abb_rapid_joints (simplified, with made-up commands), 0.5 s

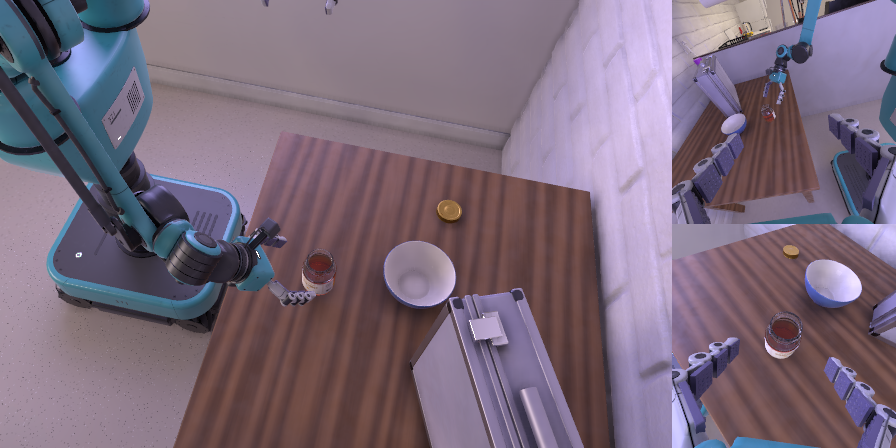R joints 31 51 158 41 77 105, 593 -326 107, 52 43 -74, 63 -78 0, 116. L joints 19 24 135 64 105 79, 489 102 362, 3 -90 -43, -100 -1 -5, 116. Torso joints 192. Camera 697 -763 1005, -5 52 -85, 98 19 7
T_ROB_R: MoveAbsJ [31.0,51.4,158.1,40.9,76.6,105.1], v10, fine, tool0;
T_ROB_R: g_MoveTo 116.0;
T_ROB_L: MoveAbsJ [19.0,23.6,134.7,63.6,105.3,79.0], v10, fine, tool0;
T_ROB_L: g_MoveTo 116.0;
Set_torso [192.3];

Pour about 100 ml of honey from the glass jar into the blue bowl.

T_ROB_R: MoveAbsJ [26.1,60.4,161.1,39.9,73.4,108.9], v150, fine, tool0;
